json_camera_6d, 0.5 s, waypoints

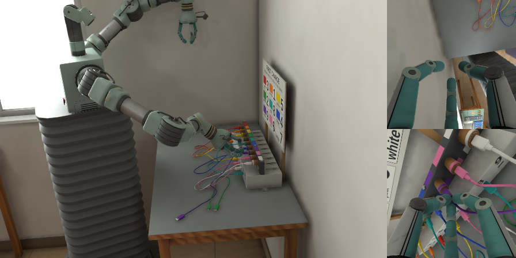R 206 101 1742, 81 53 27, -59 75 30, 3, tips 0 -9 145, 9 5 145, -9 4 145. L -20 -456 2027, 7 92 39, 37 34 -86, 30, tips 0 23 147, 20 -11 147, -20 -11 147. Camera 902, -7 -92 -39
{"right": {"position": [0.206, 0.101, 1.742], "rotation": [0.044, 0.395, -0.917, -0.589, 0.752, 0.296], "gripper": 0.003, "thumb": [0.000, -0.009, 0.145], "index": [0.009, 0.005, 0.145], "middle": [-0.009, 0.004, 0.145]}, "left": {"position": [-0.020, -0.456, 2.027], "rotation": [0.926, -0.203, 0.319, 0.372, 0.343, -0.863], "gripper": 0.030, "thumb": [0.000, 0.023, 0.147], "index": [0.020, -0.011, 0.147], "middle": [-0.020, -0.011, 0.147]}}

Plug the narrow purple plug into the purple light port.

{"right": {"position": [0.215, 0.101, 1.741], "rotation": [0.043, 0.395, -0.917, -0.588, 0.753, 0.297], "gripper": 0.000, "thumb": [0.000, -0.006, 0.144], "index": [0.004, 0.003, 0.144], "middle": [-0.004, 0.002, 0.143]}, "left": {"position": [-0.021, -0.456, 2.027], "rotation": [0.926, -0.203, 0.319, 0.372, 0.343, -0.863], "gripper": 0.031, "thumb": [0.000, 0.023, 0.147], "index": [0.020, -0.012, 0.147], "middle": [-0.020, -0.012, 0.147]}}
